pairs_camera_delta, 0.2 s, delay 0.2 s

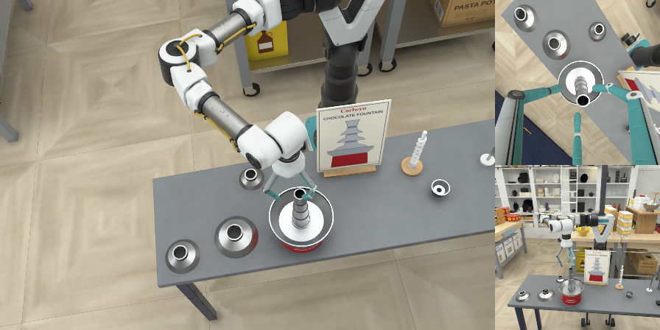R 119 68 1327, 11 48 87, 87 -48 15, 70, tips 0 -42 200, 36 20 200, -36 20 200. Base. Camera 1519, -11 -47 -87

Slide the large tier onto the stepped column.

position x=-82 y=+36 z=+53 rotation rx=+0.1 ry=-0.1 rz=+0.0 grip=+5 thumb thumb_x=+0 thumb_y=-2 thumb_z=+0 index index_x=+2 index_y=+1 index_z=+0 middle middle_x=-2 middle_y=+1 middle_z=+0 | base forward=+0 left=+0 turn_left=+0.0
